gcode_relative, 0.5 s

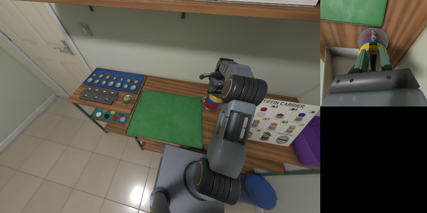R 635 -39 183, 1 0 -100, 94 35 1, 30. Base. Head 14 55. Camera 9 184 744, 55 14 -82, 25 -97 0

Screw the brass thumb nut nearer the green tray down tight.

G91 G1 X0.5 Y-0.6 Z-17.0 A0.0 B0.4 C23.8 S17.9
